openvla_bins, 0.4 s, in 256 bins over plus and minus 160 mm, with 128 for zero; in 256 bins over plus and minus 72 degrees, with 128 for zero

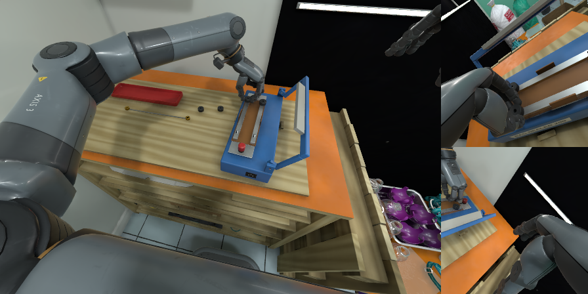R 389 -166 327, 0 61 80, -7 -79 60, 96, tips 17 -13 122, 29 106 123, 6 107 125, -18 107 121. L 100 -177 599, -1 60 80, -100 -8 5, 15, tips 16 -29 123, 25 -61 125, 6 -62 125, -13 -40 60. Base. Camera 481, 0 -60 -80

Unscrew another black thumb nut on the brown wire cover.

128 128 128 128 128 128 255 128 128 128 128 128 128 128 128 128 128 128 128 129 128 128 128 90 78 2 128 128 128 128 128 128 128 128 128 128 128 127 128 128 128
